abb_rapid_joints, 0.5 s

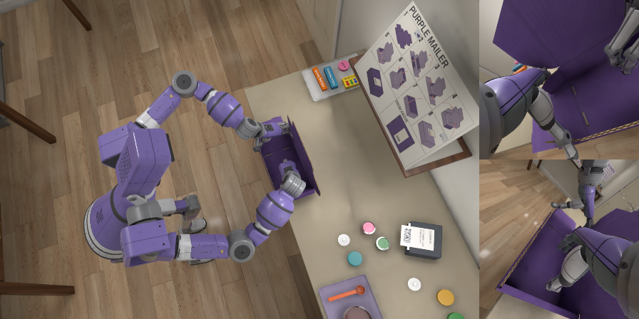R joints 96 18 -44 67 74 -85 -56, 621 -49 76, 12 -7 -99, 2 100 -6, 79, tips 16 2 125, 24 96 126, 6 96 125, -10 40 66. L joints 132 36 -115 96 61 -60 82, 612 136 52, -6 -2 -100, -99 -15 6, 96, tips 15 37 106, 20 -128 107, 4 -130 108, -13 -131 104. Torso joints 334. Base. Camera 520 -507 1599, -4 37 -93, 95 -28 -15
T_ROB_R: MoveAbsJ [95.9,17.7,-44.4,67.5,74.1,-85.2,-56.2], vmax, fine, tool0;
T_ROB_R: g_MoveTo 78.5;
T_ROB_R: Set_thumb [15.6,2.4,124.8];
T_ROB_R: Set_index [23.9,96.1,125.6];
T_ROB_R: Set_middle [6.3,95.8,125.4];
T_ROB_R: Set_ring [-10.3,40.3,65.9];
T_ROB_L: MoveAbsJ [132.2,35.7,-115.0,96.2,60.6,-60.0,81.6], vmax, fine, tool0;
T_ROB_L: g_MoveTo 96.0;
T_ROB_L: Set_thumb [15.3,36.6,105.9];
T_ROB_L: Set_index [20.4,-128.4,107.0];
T_ROB_L: Set_middle [3.7,-130.5,107.7];
T_ROB_L: Set_ring [-12.8,-130.8,104.0];
Set_torso [333.7];
Set_base [0.0,0.0,0.0];

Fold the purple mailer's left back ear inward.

T_ROB_R: MoveAbsJ [95.0,17.9,-43.4,66.9,75.1,-84.4,-57.5], vmax, fine, tool0;
T_ROB_R: g_MoveTo 84.0;
T_ROB_R: Set_thumb [15.0,-2.1,124.8];
T_ROB_R: Set_index [23.9,96.5,125.5];
T_ROB_R: Set_middle [6.3,96.4,125.4];
T_ROB_R: Set_ring [-10.3,40.2,66.3];
T_ROB_L: MoveAbsJ [132.0,35.6,-115.2,96.2,60.0,-60.0,82.0], vmax, fine, tool0;
T_ROB_L: Set_thumb [15.5,34.7,107.1];
T_ROB_L: Set_index [21.8,-127.6,109.6];
T_ROB_L: Set_middle [3.5,-130.3,107.6];
T_ROB_L: Set_ring [-12.8,-130.9,103.9];
Set_base [-0.2,0.0,0.0];
